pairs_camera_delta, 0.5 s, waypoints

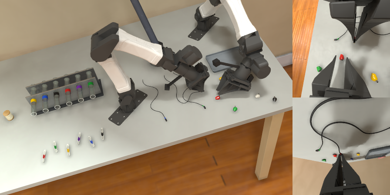R 231 -33 1397, 76 38 53, -8 -76 65, 5. L 304 -29 1369, -40 78 48, -4 -54 84, 29. Camera 1126, -17 -62 -77

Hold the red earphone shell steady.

R: position x=+0 y=+0 z=+1 rotation rx=+0.3 ry=+0.4 rz=+0.8 grip=-5 | L: position x=+15 y=-1 z=+8 rotation rx=-15.6 ry=+33.3 rz=+26.4 grip=-9
